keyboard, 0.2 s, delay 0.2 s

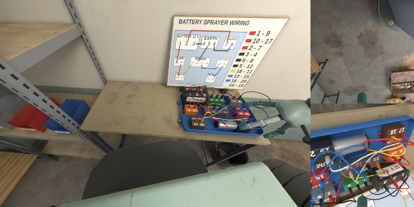R 398 372 213, -39 90 22, -71 -44 55, 142, tips 0 -82 146, 71 41 147, -71 41 147. L -411 209 52, 0 100 0, 99 0 17, 142, tips 0 82 147, 71 -41 147, -71 -41 147. Base. Head -10 50. Camera 535, 0 77 64, 100 0 0

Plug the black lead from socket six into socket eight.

esc
